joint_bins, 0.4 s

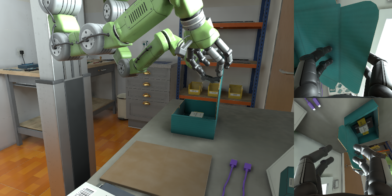R joints 13 8 79 33 84 -130 -100, 624 -177 1111, 31 52 -79, -85 52 1, 51, tips 18 -34 146, 18 34 147, -18 34 146, -18 -34 147. L joints -31 -5 42 86 -10 -77 -129, 645 -2 1081, 91 2 -42, 42 1 91, 59, tips 18 39 147, 18 -35 147, -18 -35 147, -18 36 147. Torso joints 742. Base. Camera 682 -833 1189, -37 89 -27, 92 38 1

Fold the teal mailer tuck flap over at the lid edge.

128 130 126 127 127 129 128 104 128 128 128 128 128 128 128 128 128 128 128 128 120 118 83 135 19 212 182 160 128 136 128 128 120 128 128 118 128 128 137 128 128 128 128 128
